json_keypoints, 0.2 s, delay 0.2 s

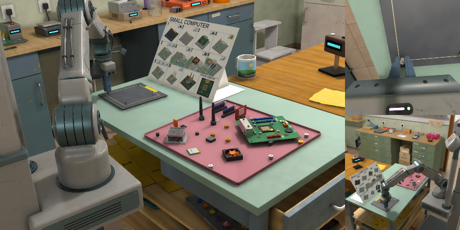R 384 520 34, 1 0 -100, 2 -100 0, 11. Base. Camera -264 -983 626, 49 77 -41, 83 -56 -6
{"arm": {"points": [382.8, 519.4, 154.4, 383.3, 535.1, 34.5, 384.0, 504.3, 34.4]}, "base": [0.0, 0.0, 0.000]}

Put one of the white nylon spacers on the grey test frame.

{"arm": {"points": [382.7, 518.2, 152.4, 383.1, 528.5, 32.5, 383.5, 508.6, 32.4]}}
